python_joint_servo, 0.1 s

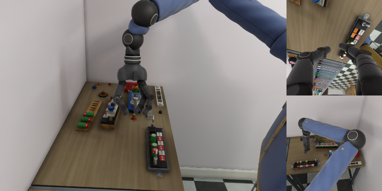R joints 116 21 -109 111 -63 27 -42, 644 56 164, -14 17 -98, -71 -70 -2, 36, tips 0 -22 177, 15 23 178, -15 50 178. Torso joints 591. Base. Camera 265 726 611, 40 -80 -45, -87 -48 8
arm.servo_j([2.016, 0.373, -1.898, 1.937, -1.094, 0.467, -0.734])
arm.gripper.move(0.036)
arm.move_thumb(0.000, -0.022, 0.177)
arm.move_index(0.015, 0.023, 0.178)
arm.move_middle(-0.015, 0.050, 0.178)
torso.move(0.591)
base.move(0.000, 0.000, 0.000)

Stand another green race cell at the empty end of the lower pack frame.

arm.servo_j([2.062, 0.329, -1.970, 1.829, -1.120, 0.484, -1.088])
arm.move_index(0.015, 0.022, 0.178)
